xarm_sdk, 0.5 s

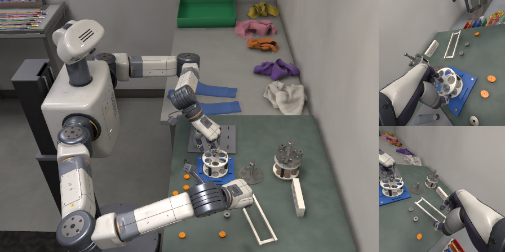R 559 -376 183, 0 30 -95, 82 55 18, 22, tips 15 19 124, 15 67 125, 7 44 73, -10 40 65, -21 39 58. L 483 -78 92, 1 -1 -100, -87 50 -1, 23, tips 15 -21 124, 15 -73 125, 7 -44 74, -10 -41 65, -22 -39 59. Camera 495 -1082 1069, -6 76 -65, 100 4 -4
right.set_servo_cartesian([558.6, -375.7, 182.8, 169.5, -14.2, 126.3])
right.set_gripper_position(191)
right.move_thumb(15.1, 18.9, 124.0)
right.move_index(15.3, 67.4, 124.5)
right.move_middle(6.6, 43.7, 72.8)
right.move_ring(-9.5, 40.4, 64.5)
right.move_little(-21.2, 39.3, 58.5)
left.set_servo_cartesian([483.1, -78.2, 92.5, -179.2, -0.3, -120.0])
left.set_gripper_position(202)
left.move_thumb(14.7, -20.6, 124.2)
left.move_index(15.2, -73.1, 125.3)
left.move_middle(6.6, -43.7, 73.7)
left.move_ring(-9.7, -40.6, 65.1)
left.move_little(-21.7, -39.3, 58.6)

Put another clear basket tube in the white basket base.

right.set_gripper_position(181)
right.move_thumb(15.2, 21.8, 124.2)
right.move_index(15.4, 71.2, 125.7)
right.move_middle(6.5, 43.7, 73.7)
right.move_ring(-10.5, 40.4, 65.7)
right.move_little(-20.5, 38.9, 58.9)
left.set_servo_cartesian([479.0, -69.7, 115.6, -179.2, -0.3, -120.0])
left.set_gripper_position(205)
left.move_thumb(14.8, -20.5, 124.2)
left.move_index(15.2, -73.4, 125.4)
left.move_middle(6.6, -43.7, 73.8)
left.move_ring(-9.7, -40.6, 65.8)
left.move_little(-20.7, -39.3, 59.9)
